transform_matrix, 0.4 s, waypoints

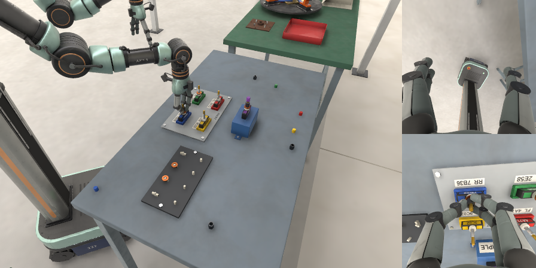R 571 -184 885, 0 1 -100, 71 70 0, 2, tips 0 -10 145, 12 11 146, -12 8 146. L 509 258 994, 0 0 -100, 31 -95 0, 126, tips 0 75 145, 12 -74 147, -12 -74 147. Base. Camera 382 -944 1512, 23 67 -70, 94 -33 0
right matrix: -0.702 0.712 0.000 0.571 0.712 0.702 0.006 -0.184 0.004 0.004 -1.000 0.885; gripper: 0.002; thumb: 0.000 -0.010 0.145; index: 0.012 0.011 0.146; middle: -0.012 0.008 0.146
left matrix: 0.949 0.314 0.003 0.509 0.314 -0.949 0.000 0.258 0.003 0.001 -1.000 0.994; gripper: 0.126; thumb: 0.000 0.075 0.145; index: 0.012 -0.074 0.147; middle: -0.012 -0.074 0.147
base: 0.000 0.000 0.000

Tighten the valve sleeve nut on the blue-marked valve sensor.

right matrix: 0.129 0.992 0.003 0.570 0.992 -0.129 0.004 -0.182 0.004 0.002 -1.000 0.885; gripper: 0.000; thumb: 0.000 -0.001 0.140; index: 0.012 0.004 0.143; middle: -0.012 0.001 0.144
left matrix: 0.949 0.314 0.003 0.509 0.314 -0.949 0.000 0.259 0.003 0.001 -1.000 0.994
